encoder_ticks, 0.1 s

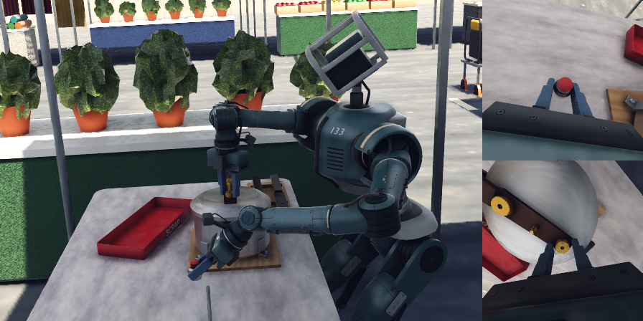R joints 99 10 -81 86 -82 102 -137, 437 19 200, -1 -1 -100, -57 82 0, 34. L joints 80 57 -90 102 -123 39 35, 597 220 80, 68 -30 -67, -40 -92 0, 31. Torso joints 261. Base. Camera 888 1583 793, -28 -91 -30, -95 31 -5
3174,2159,1127,3023,1119,3204,488,34,2954,2699,1019,3206,648,2492,2451,31,261,0,0,2048

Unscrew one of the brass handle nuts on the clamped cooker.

3181,2162,1115,3023,1130,3193,799,34,2954,2699,1020,3208,647,2492,2452,0,261,0,0,2048
